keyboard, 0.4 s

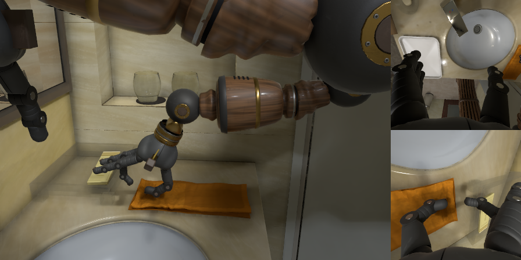R -138 404 725, -48 88 4, -87 -48 5, 30, tips 0 -24 128, 23 102 130, 0 23 131, -23 101 131. L -189 132 304, 0 100 0, 9 0 100, 126, tips 0 76 145, 23 -74 147, 0 -74 147, -23 -74 147. Camera 445, 0 33 94, 100 0 0

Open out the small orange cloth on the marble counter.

R> d2 r37 i2 q5 l1
